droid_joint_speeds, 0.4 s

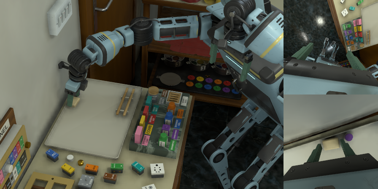R joints 119 30 -92 44 -99 81 -117, 711 -379 31, 13 -15 -98, -75 -66 0, 61. L joints 170 32 -88 88 133 -115 80, 399 159 434, 0 -1 -100, 22 -98 1, 110. Torso joints 337. Base. Camera 1214 968 1255, -40 -65 -64, -86 51 3

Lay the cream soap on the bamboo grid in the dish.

[-0.03, 0.00, 0.00, -0.01, -0.01, -0.03, 0.00, 0.44, 0.00, 0.00, 0.00, 0.00, 0.00, 0.00, 0.00, 0.00, 0.000, 0.000, 0.000, 0.000]
